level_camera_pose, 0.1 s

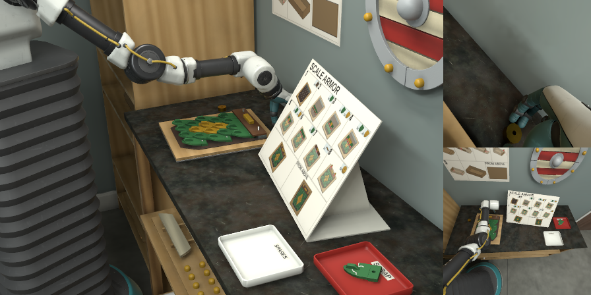R 155 732 1620, 0 100 0, 81 0 59, 30, tips 15 24 124, 23 69 126, 6 70 125, -10 40 66, -21 39 60. Base. Camera 748, -2 44 90, 100 4 0
R539683655500600500581500559030t500500500i500500500m500500500r500500500l500500500 B500500500

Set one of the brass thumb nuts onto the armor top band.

R539683655500600500581500559022t500504500i500494500m500495500
